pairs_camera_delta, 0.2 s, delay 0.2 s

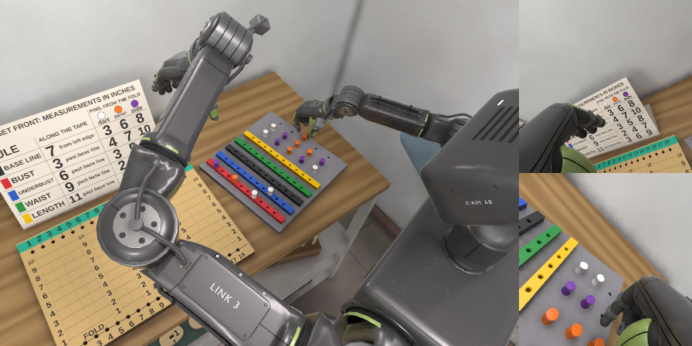R 138 -127 1245, -7 59 81, -73 -58 36, 14, tips 15 26 124, 15 67 125, 7 43 74, -10 40 66, -22 39 59. L -131 -145 788, -7 59 80, 74 57 -35, 96, tips 15 12 123, 21 -106 124, 4 -106 125, -13 -107 122, -28 -104 102. Base. Camera 988, 7 -59 -81

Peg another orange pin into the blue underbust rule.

R: position x=+6 y=+5 z=+34 rotation rx=+0.1 ry=+0.0 rz=+0.0 grip=-1 thumb thumb_x=+0 thumb_y=+0 thumb_z=+0 index index_x=+0 index_y=+0 index_z=+0 middle middle_x=+0 middle_y=+1 middle_z=-1 ring ring_x=+0 ring_y=+0 ring_z=+0 little little_x=+0 little_y=+0 little_z=+0 | L: position x=+0 y=+0 z=+0 | base forward=+0 left=+0 turn_left=+0.0
